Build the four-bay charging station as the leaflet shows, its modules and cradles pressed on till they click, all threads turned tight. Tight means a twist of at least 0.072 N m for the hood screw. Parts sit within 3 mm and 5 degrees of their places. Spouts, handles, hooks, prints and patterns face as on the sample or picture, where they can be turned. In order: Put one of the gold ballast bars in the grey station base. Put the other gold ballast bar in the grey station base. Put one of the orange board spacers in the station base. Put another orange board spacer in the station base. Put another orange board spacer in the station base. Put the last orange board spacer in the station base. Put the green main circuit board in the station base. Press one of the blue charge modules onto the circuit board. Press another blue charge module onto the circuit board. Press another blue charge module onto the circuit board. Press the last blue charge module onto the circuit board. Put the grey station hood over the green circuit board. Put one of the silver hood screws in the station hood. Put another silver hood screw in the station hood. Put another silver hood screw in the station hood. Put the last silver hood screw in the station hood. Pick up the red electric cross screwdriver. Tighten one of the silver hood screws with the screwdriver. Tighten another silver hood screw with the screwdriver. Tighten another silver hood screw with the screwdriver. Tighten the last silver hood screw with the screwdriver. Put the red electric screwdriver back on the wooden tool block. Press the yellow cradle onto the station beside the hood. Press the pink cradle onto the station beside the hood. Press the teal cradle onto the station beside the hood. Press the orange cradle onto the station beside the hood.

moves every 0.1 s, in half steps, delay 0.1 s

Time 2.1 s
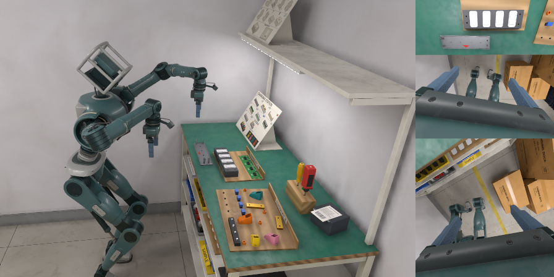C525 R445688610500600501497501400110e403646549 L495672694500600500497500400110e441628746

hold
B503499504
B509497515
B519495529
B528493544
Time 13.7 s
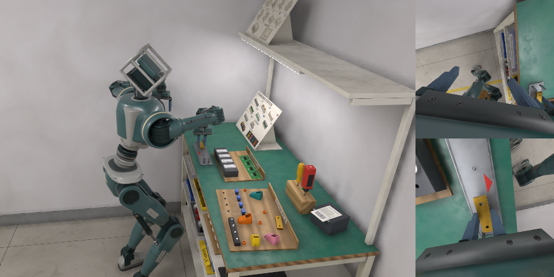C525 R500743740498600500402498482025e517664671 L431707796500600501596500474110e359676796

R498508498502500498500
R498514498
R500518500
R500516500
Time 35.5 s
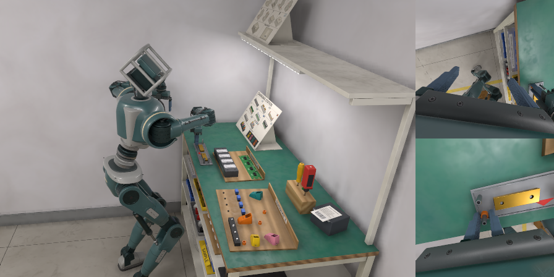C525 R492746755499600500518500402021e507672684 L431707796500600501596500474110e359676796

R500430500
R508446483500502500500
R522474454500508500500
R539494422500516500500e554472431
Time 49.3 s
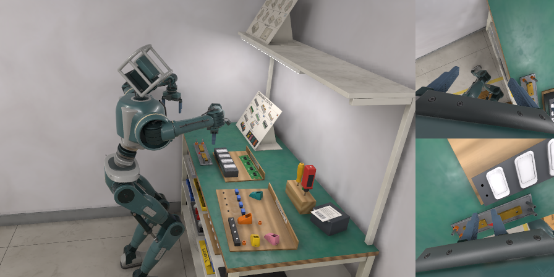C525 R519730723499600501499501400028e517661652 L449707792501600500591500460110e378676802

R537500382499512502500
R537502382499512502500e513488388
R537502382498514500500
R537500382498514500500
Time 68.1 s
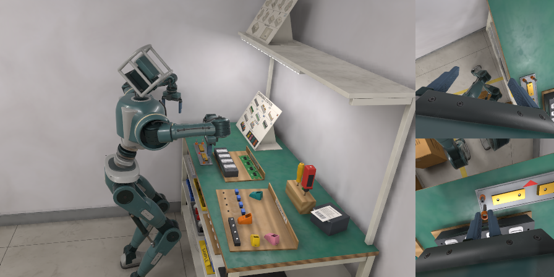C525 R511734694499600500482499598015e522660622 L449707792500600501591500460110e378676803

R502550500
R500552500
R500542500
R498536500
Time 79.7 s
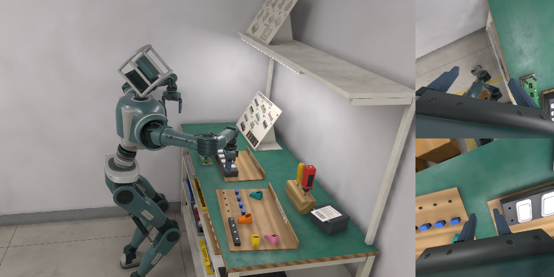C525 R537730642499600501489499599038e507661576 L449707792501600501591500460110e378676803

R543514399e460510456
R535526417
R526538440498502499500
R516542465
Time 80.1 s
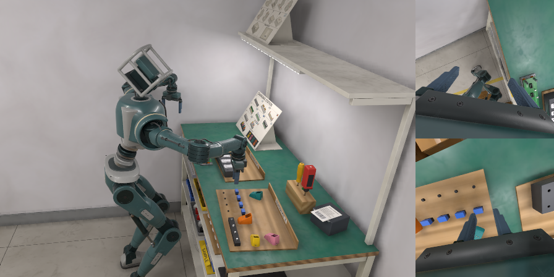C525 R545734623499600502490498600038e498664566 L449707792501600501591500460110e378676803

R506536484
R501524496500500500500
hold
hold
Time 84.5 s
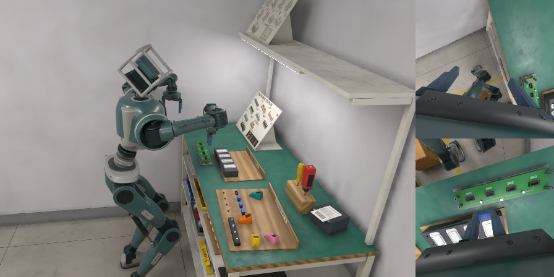C525 R510726716499600500483500599025e520656640 L449707792500600501591500460110e378676803

R456502614502498500500
R460510607
R466522595
R475536572502498500500
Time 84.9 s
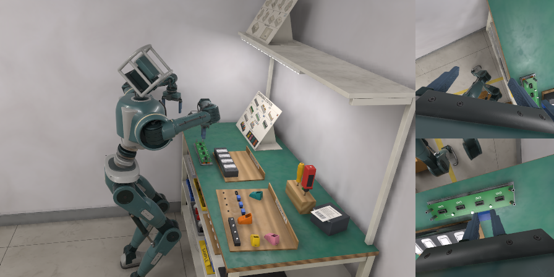C525 R501727739499600500482500598025e511659663 L449707792500600501591500460110e378676803

R484546545
R495542522
R500530508500500500500
R500516502
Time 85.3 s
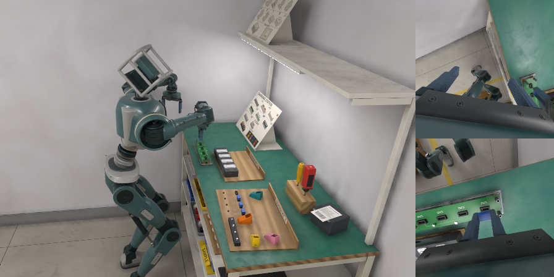C525 R498735747499600500482499598025e504666674 L449707792500600501591500460110e378676803

hold
hold
R501500498
hold
hold
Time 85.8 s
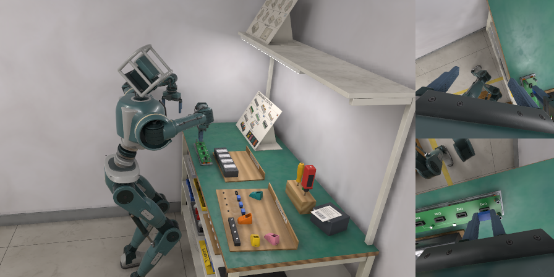C525 R498737747499600500482500598025e504667674 L449707792500600501591500460110e378676803

R502508500
R504514499
R502518500
R500518500
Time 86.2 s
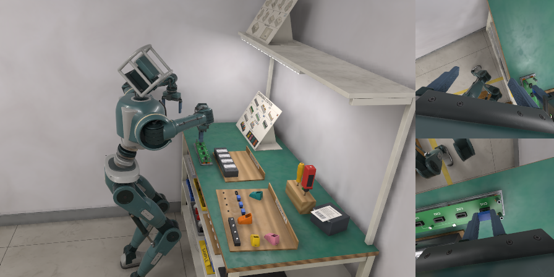C525 R498738747499600500482500598025e504668674 L449707792501600501591500460110e378676803

R500522498
R500524498
R498518500
R499518502
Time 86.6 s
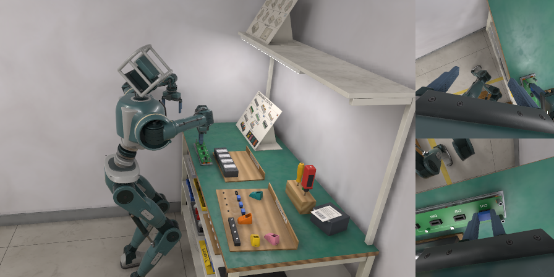C525 R499741747499600501482499598025e504669674 L449707792501600501591500460110e378676803

R497520505
R498520507
R497520505
R498526500
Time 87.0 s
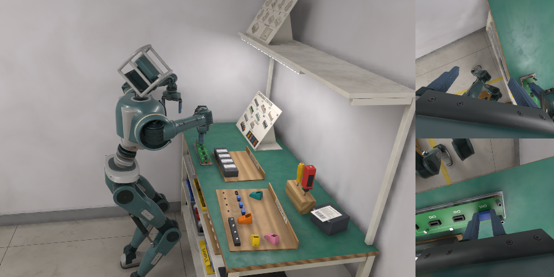C525 R499742748499600500482500598025e503670675 L449707792501600501591500460110e378676803

R497530497
R499532494499500502500
R498532492
hold
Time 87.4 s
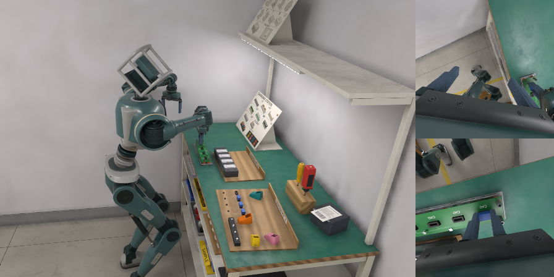C525 R498742748499600500482500598025e503671675 L449707792501600501591500460110e378676803

hold
hold
R499516496498500500500
R501502496498500500510
R501498498500500500509
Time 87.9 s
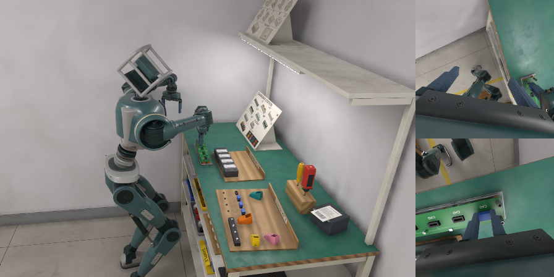C525 R498742748499600501482499598025e503670675 L449707792501600501591500460110e378676803

hold
hold
R500496500
R500472500
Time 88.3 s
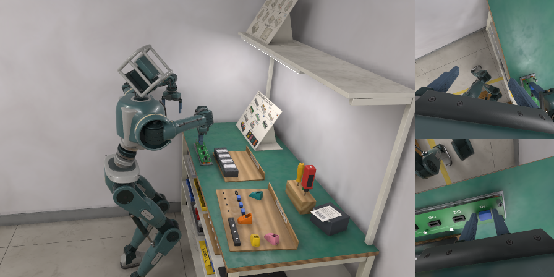C525 R499742747499600501482499598034e503670674 L449707792501600501591500460110e378676803

R502448493500496500504
R515440459500480500500
R527450419498462500500
R538468394500448500500
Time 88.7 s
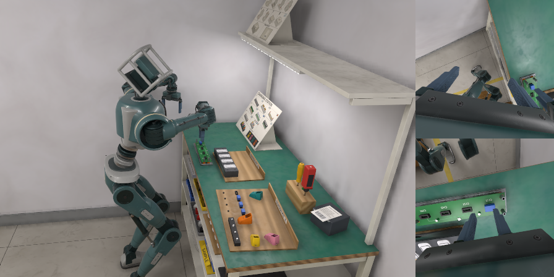C525 R500734744499600500476499597038e506665671 L449707792501600501591500460110e378676803

R540486387500440500500
R540498385500436500500
R540500387498434500500
R539502390498432500500
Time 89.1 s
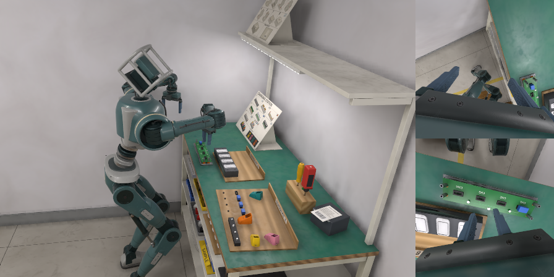C525 R508729719500600501435499576038e518660649 L449707792501600500591500460110e378676803

R538502394498432500500e518494397
R534502397498432500500
R533500401500432500500
R534500403500432500500
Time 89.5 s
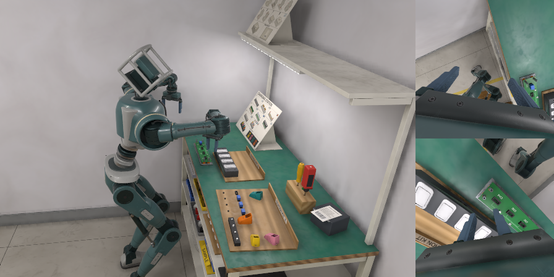C525 R516729697499600501407499536038e522659626 L449707792501600500591500460110e378676803

R534500405498432500500
R535502407498432500500
R533502407498432500500
R532500406500432500500
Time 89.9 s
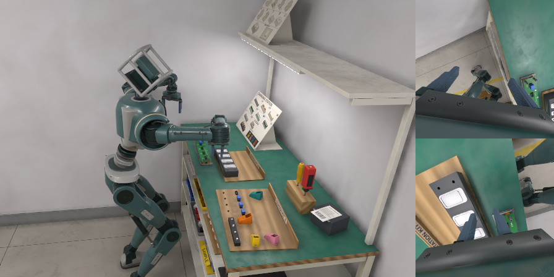C525 R523729677499600501401499488038e520661606 L449707792501600500591500460110e378676803

R532500406500432500500e469504415
R534500405500432500500e463502418
R534500405500430498500
R534502403498430500500
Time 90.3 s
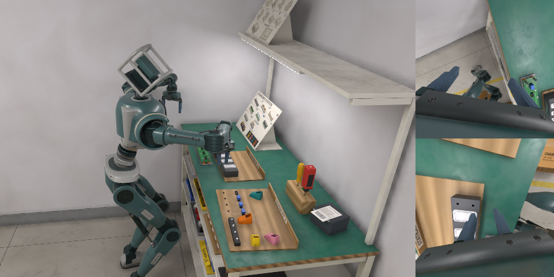C525 R530729657499600501418500443038e514662587 L449707792501600501591500460110e378676802

R535500401498432500500
R538500394498432500500
R539500391500432498500
R538502388500432500500
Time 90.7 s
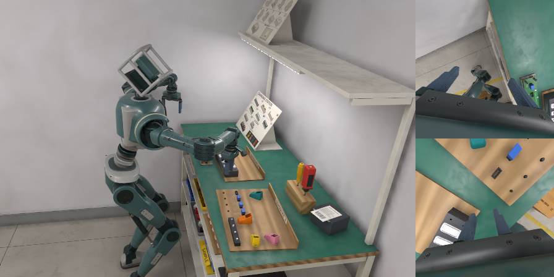C525 R537729636499600501455501411038e504665572 L449707792501600501591500460110e378676803

R538504388500436500500
R536512396498444500500
R533522407498452499500
R524536432500464498500
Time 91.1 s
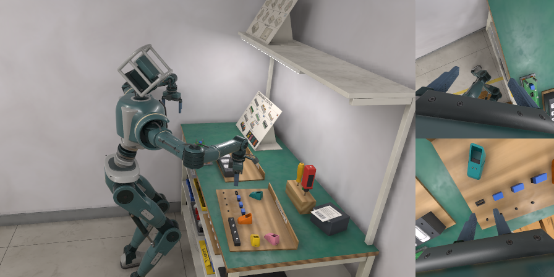C525 R544730616499600502492502400038e493668562 L449707792501600501591500460110e378676803

R516544457500476500500
R507540480498488500500
R502530493
hold
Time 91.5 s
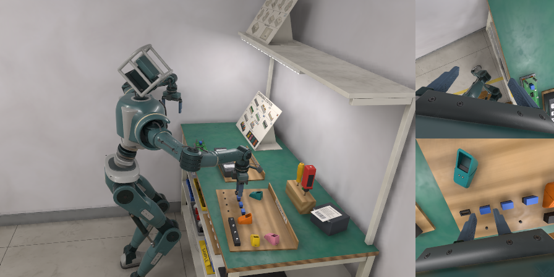C525 R548739606500600501511501401038e491670560 L449707792500600501591500460110e378676803

R500506500
hold
hold
R500514500
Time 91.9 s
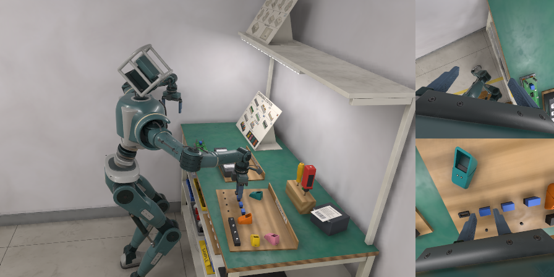C525 R548740606500600501511501401038e491670560 L449707792500600501591500460110e378676803

R500526500
R500528500e505498503 Le498500500
R498518500
R500508500
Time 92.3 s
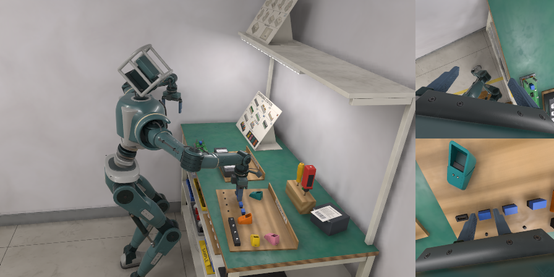C525 R548745606500600501511501401038e492671560 L449707792500600501591500460110e378676803

R500504500
hold
hold
R500500500500498500462
hold
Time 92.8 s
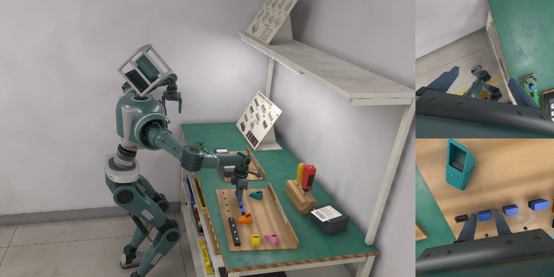C525 R548746606500600501511501401038e492670561 L449707792500600501591500460110e378676803

hold
hold
hold
hold
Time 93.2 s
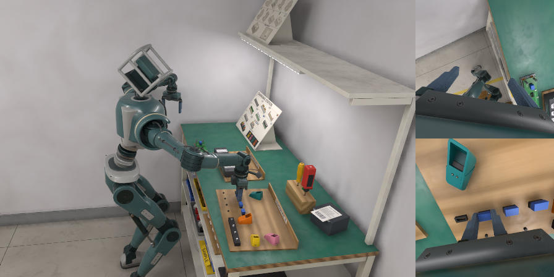C525 R548746606500600501511501401027e492670561 L449707792500600501591500460110e378676803

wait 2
R500470500
R498442507
R485432541
R470442578
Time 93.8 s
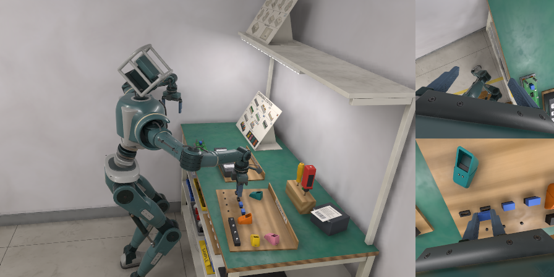C525 R548738607500600501511501401025e491670560 L449707792501600501591500460110e378676803

R462462604500498500500
R458482613e545480540
R457496618
R457500618
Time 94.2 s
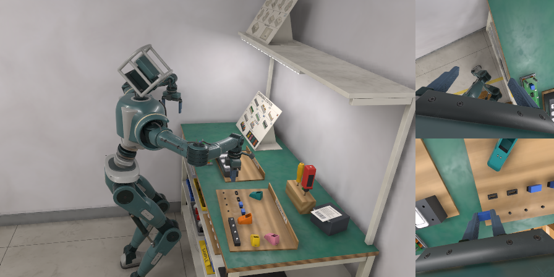C525 R541732625500600501512501401025e497667565 L449707792500600501591500460110e378676803

R455502618502498501500
R455500618502496501500
R457500618
R457500618500498500500e553486596
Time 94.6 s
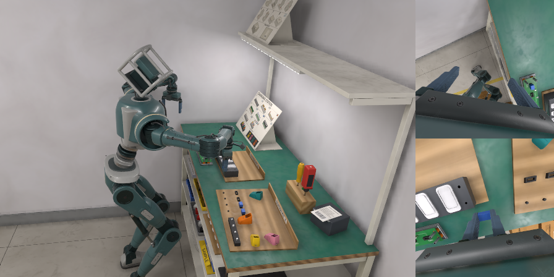C525 R530731653499600501514501401025e509664579 L449707792501600501591500460110e378676803

R457500618500498500500e547484606
R457500618
R457500618502498500500
R457500618
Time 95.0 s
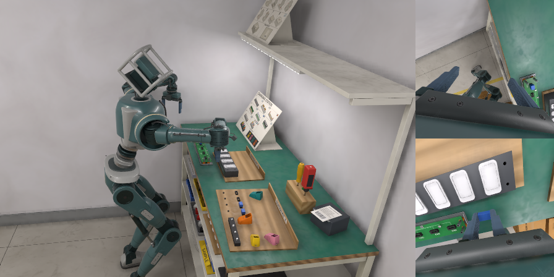C525 R522732674499600500515500401025e519662601 L449707792500600501591500460110e378676803

R457500618502498500500
R457500618500496500500
R457498618e494498617
R456500616
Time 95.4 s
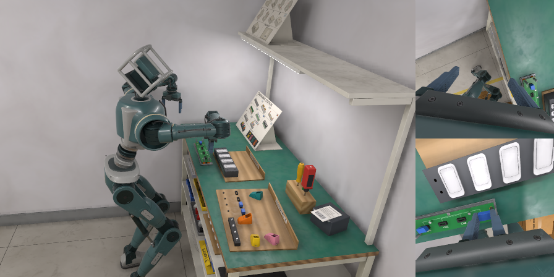C525 R512732702499600499517500401025e523663626 L449707792500600501591500460110e378676803

R459502611502498500500
R461506602
R470510586
R477516565
